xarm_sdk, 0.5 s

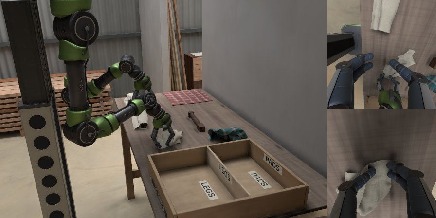R 409 -59 20, 0 0 -100, -100 0 0, 24, tips 0 -21 146, 12 20 147, -12 20 146. L 360 119 162, 0 0 -100, 100 0 0, 36, tips 0 27 146, 12 -26 147, -12 -26 146. Base. Camera 103 -1332 685, 23 91 -35, 97 -26 -4
right.set_servo_cartesian([409.2, -59.2, 20.1, -180.0, -0.1, -89.9])
right.set_gripper_position(159)
right.move_thumb(0.0, -20.8, 145.5)
right.move_index(11.5, 19.6, 146.7)
right.move_middle(-11.5, 20.1, 146.5)
left.set_servo_cartesian([360.1, 119.3, 162.1, -179.8, -0.1, 90.2])
left.set_gripper_position(242)
left.move_thumb(0.0, 27.1, 145.5)
left.move_index(11.5, -25.7, 146.9)
left.move_middle(-11.5, -26.2, 146.4)
base.move(0.0, 0.0, 0.0)

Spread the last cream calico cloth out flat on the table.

right.set_servo_cartesian([409.1, -60.3, 18.5, -179.9, -0.1, -90.0])
right.set_gripper_position(158)
right.move_thumb(0.0, -20.9, 146.0)
right.move_index(11.5, 19.8, 147.0)
right.move_middle(-11.5, 20.5, 146.9)
left.set_servo_cartesian([360.1, 119.4, 162.1, -179.8, -0.1, 90.2])
left.move_thumb(0.0, 27.2, 145.5)
left.move_index(11.5, -25.8, 146.9)
left.move_middle(-11.5, -26.3, 146.3)
